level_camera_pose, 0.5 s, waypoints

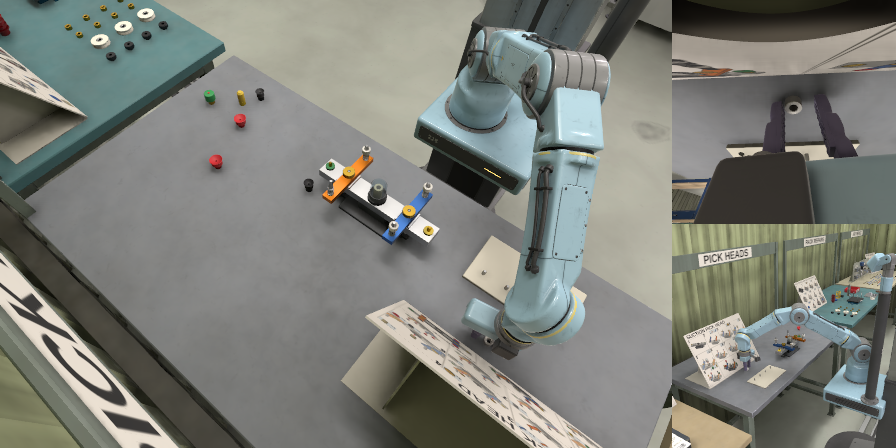R 296 758 196, -1 100 1, -87 -1 49, 31. Base. Camera 775, 1 86 50, 100 -1 0
R574690299499600501413499549031 B500500500

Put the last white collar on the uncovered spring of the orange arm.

R574690299499600501413499549000
